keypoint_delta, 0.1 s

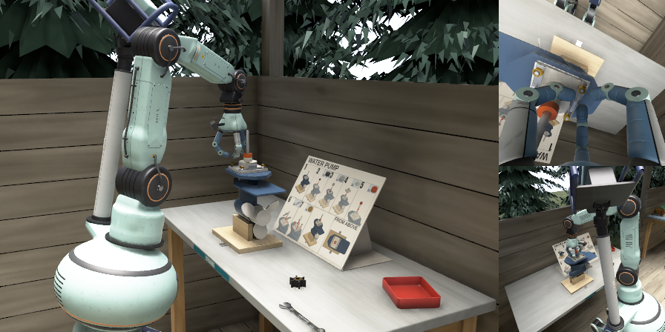R -57 306 1679, 0 100 0, -35 0 94, 22, tips 0 -19 132, 17 10 132, -16 10 133. Base. Camera 1313, 0 20 98, 100 0 0

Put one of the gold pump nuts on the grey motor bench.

R500502500502500496498500504t500500500i500500500m500500500 B500500500
